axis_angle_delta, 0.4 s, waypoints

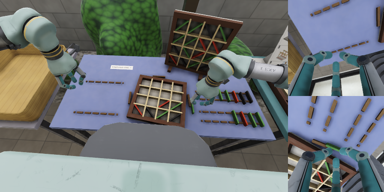R 422 -242 71, 0 0 -100, -100 7 0, 21, tips 0 -18 147, 16 9 147, -16 10 147. L 414 327 176, 0 0 -100, 21 -98 0, 21, tips 0 18 147, 17 -9 147, -16 -9 147. Base. Camera 95 5 599, 54 4 -84, 7 -100 0

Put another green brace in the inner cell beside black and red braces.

right position: -0.3 0.2 0.0; rotation: 0.00 0.00 1.00 31.6; gripper: 2.1; thumb: 0.0 0.0 0.0; index: 0.0 0.0 0.1; middle: 0.0 0.0 0.0
left position: 0.0 0.0 0.0; gripper: 2.1; index: 0.0 0.0 0.0; middle: 0.0 0.0 0.0
